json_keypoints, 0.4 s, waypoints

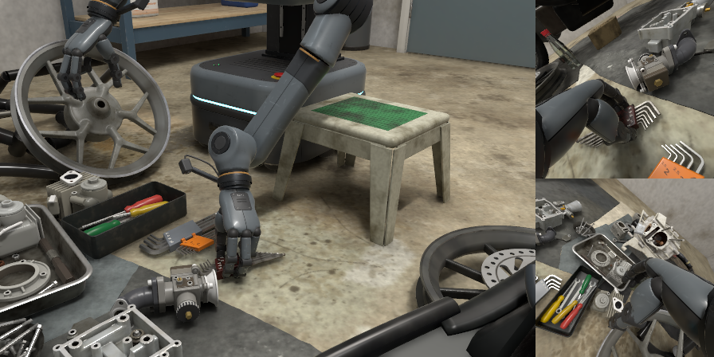R 607 3 292, -9 5 -99, 99 -6 -10, 71, tips 17 3 124, 27 89 125, 6 90 125, -13 40 67. L 607 363 19, 19 -8 -98, -42 -91 -1, 39, tips 17 -20 124, 26 -74 125, 6 -76 125, -13 -40 67. Camera 1140 906 539, -70 -58 -42, -64 77 1
{"right": {"points": [618.0, -2.7, 411.4, 561.7, 6.4, 296.5, 651.7, 0.6, 287.7], "thumb": [17.0, 2.5, 124.0], "index": [27.4, 89.1, 124.7], "middle": [5.6, 90.1, 124.6], "ring": [-13.1, 40.1, 67.0]}, "left": {"points": [583.5, 372.3, 136.4, 594.4, 336.1, 18.8, 618.9, 389.5, 19.4], "thumb": [16.5, -19.6, 124.1], "index": [26.0, -74.0, 125.3], "middle": [5.6, -75.8, 125.0], "ring": [-13.1, -40.4, 66.8]}}

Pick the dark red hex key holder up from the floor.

{"right": {"points": [636.1, 3.4, 409.1, 581.0, 26.7, 301.0, 636.6, 17.6, 286.4], "thumb": [17.0, 17.7, 124.0], "index": [25.7, 69.4, 124.8], "middle": [5.6, 70.5, 124.7], "ring": [-12.9, 40.1, 66.9]}, "left": {"points": [582.2, 370.7, 132.6, 596.4, 341.2, 15.4, 613.4, 378.2, 15.2], "thumb": [19.6, -47.8, 115.1], "index": [25.0, -58.0, 121.0], "middle": [5.6, -64.6, 121.0], "ring": [-13.1, -40.4, 63.8]}}
